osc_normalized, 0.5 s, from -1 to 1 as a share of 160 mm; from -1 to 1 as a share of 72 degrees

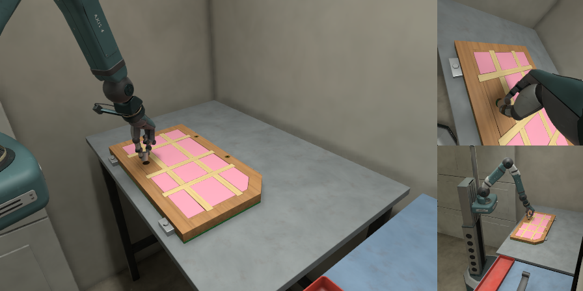R 475 110 70, -21 -8 -97, 94 26 -22, 7, tips 15 30 124, 16 62 126, 7 43 67. Base. Camera 11 -601 524, 66 58 -48, 64 -77 -5

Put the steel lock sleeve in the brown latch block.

[0.009, 0.013, -0.088, 0.002, -0.009, 0.000, 1.00, 0.009, 0.002, 0.004, 0.000, 0.000, 0.000, 0.000, 0.006, -0.005, 0.000, 0.000, 0.000]
